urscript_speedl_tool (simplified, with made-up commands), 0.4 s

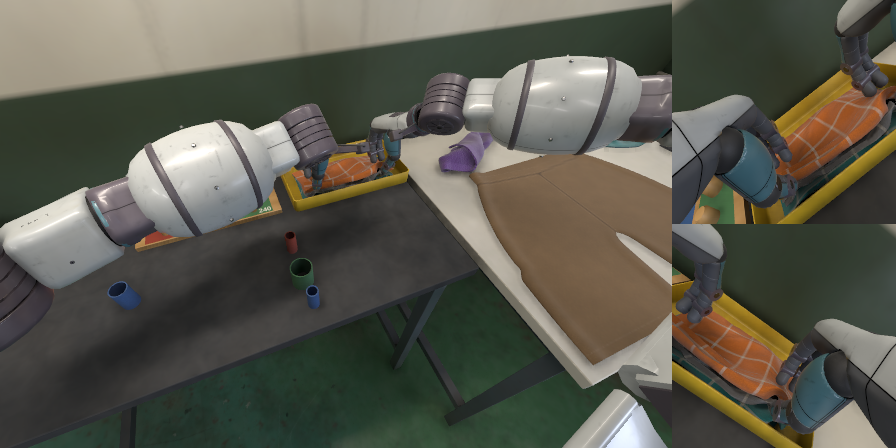R 118 468 631, -5 99 9, -45 -10 89, 22, tips 22 37 153, 30 79 154, 6 79 154. L -52 471 570, -1 99 14, 19 14 -97, 20, tips 22 -37 153, 29 -78 155, 6 -78 154. Head -32 49. Camera 530, 0 75 66, 100 0 0

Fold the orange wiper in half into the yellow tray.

right: speedl(in_tool([0.000, 0.002, -0.022, 0.00, 0.00, -0.02]), a=5)
right: rq_move(182)
right: set_thumb([-0.001, -0.020, 0.000])
right: set_index([0.000, 0.020, 0.000])
right: set_middle([0.000, 0.020, 0.000])
left: speedl(in_tool([0.000, -0.003, -0.022, 0.00, 0.00, 0.00]), a=5)
left: rq_move(192)
left: set_thumb([0.000, 0.014, 0.000])
left: set_index([0.000, -0.015, 0.000])
left: set_middle([0.000, -0.013, 0.001])
set_head([0.00, 0.00])
